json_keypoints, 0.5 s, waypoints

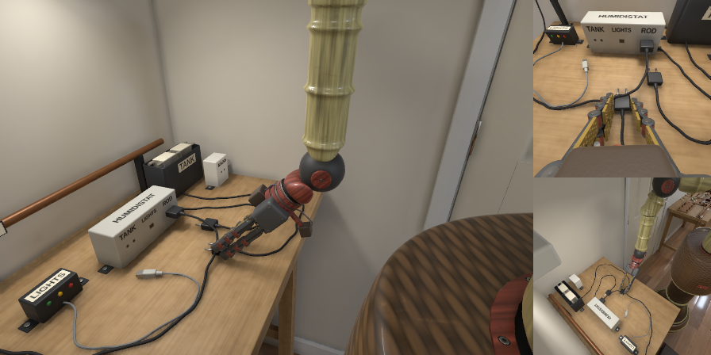R 311 -491 31, 68 -19 -71, -26 -96 0, 33. Camera 244 62 470, -4 -89 -45, -100 5 -2
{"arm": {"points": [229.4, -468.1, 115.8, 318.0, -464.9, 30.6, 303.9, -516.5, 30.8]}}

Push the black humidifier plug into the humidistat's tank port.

{"arm": {"points": [187.3, -453.3, 154.8, 271.2, -466.8, 69.4, 265.6, -486.1, 69.4]}}
